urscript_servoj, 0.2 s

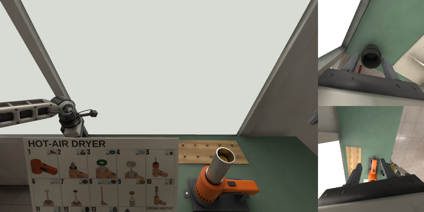R joints 107 71 -89 104 -81 105 97, 401 -360 1132, 0 0 -100, -89 -45 0, 54. L joints 80 67 -104 86 -93 66 -41, 434 418 875, 0 0 -100, -87 -48 0, 63. Torso joints 476. Base. Head 9 37. Camera 126 14 1363, 79 13 -61, 16 -99 0
servoj([1.8619, 1.2472, -1.5496, 1.8108, -1.4055, 1.8323, 1.6909]) # right
rq_move(130) # right
servoj([1.3887, 1.1762, -1.8159, 1.5077, -1.6216, 1.1511, -0.7130]) # left
rq_move(108) # left
set_torso([0.476])
set_base([0.000, 0.000, 0.0000])
set_head([0.1629, 0.6507])

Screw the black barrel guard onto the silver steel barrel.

servoj([1.3884, 1.1757, -1.8158, 1.5068, -1.6213, 1.1510, -0.7135]) # left
rq_move(117) # left
set_base([0.000, 0.000, -0.0001])
